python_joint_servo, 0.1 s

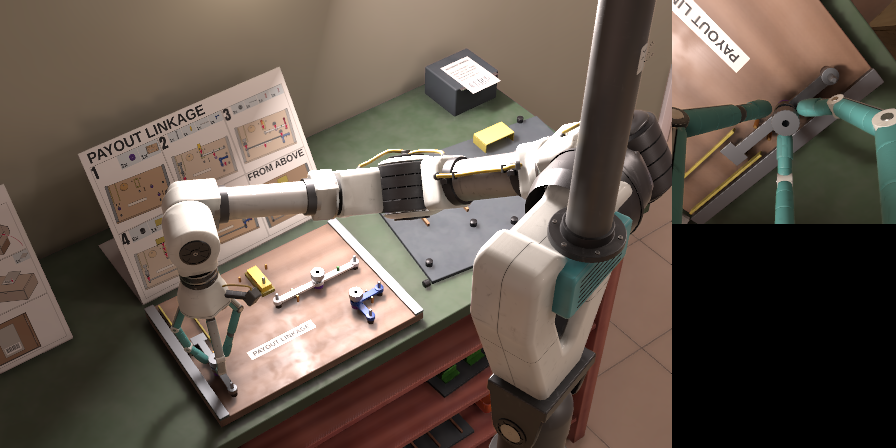R joints 57 -2 -61 67 -133 100 146, 514 155 56, 0 0 -100, 0 100 0, 26, tips 0 -19 199, 17 10 200, -16 10 199. Torso joints 468. Base. Camera -371 800 1395, 49 -53 -70, -76 -65 -4
arm.servo_j([0.987, -0.035, -1.060, 1.168, -2.330, 1.749, 2.550])
arm.gripper.move(0.026)
arm.move_thumb(0.000, -0.019, 0.199)
arm.move_index(0.017, 0.010, 0.200)
arm.move_middle(-0.016, 0.010, 0.199)
torso.move(0.468)
base.move(0.000, 0.000, 0.000)

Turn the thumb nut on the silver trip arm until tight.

arm.servo_j([1.006, -0.028, -1.092, 1.162, -2.295, 1.731, 2.346])
arm.move_middle(-0.015, 0.010, 0.199)
